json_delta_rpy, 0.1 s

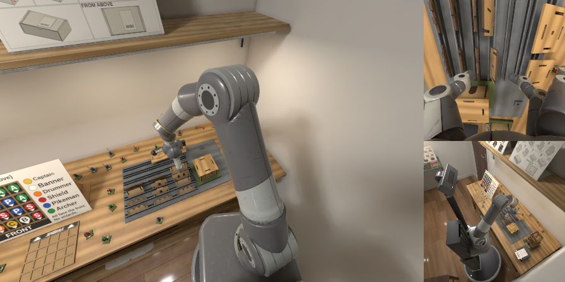R 483 303 924, -1 0 -100, 95 31 -1, 72, tips 0 -54 176, 30 125 157, 0 41 178, -30 125 157. Base. Camera 17 151 1645, 64 -5 -77, -8 -100 0

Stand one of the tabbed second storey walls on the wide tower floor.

{"arm": {"position": {"x": 0.2, "y": 1.2, "z": -3.9}, "grip": 0.33, "thumb": {"thumb_x": 0.0, "thumb_y": 3.8, "thumb_z": 0.0}, "middle": {"middle_x": 0.0, "middle_y": -3.3, "middle_z": 0.0}}}
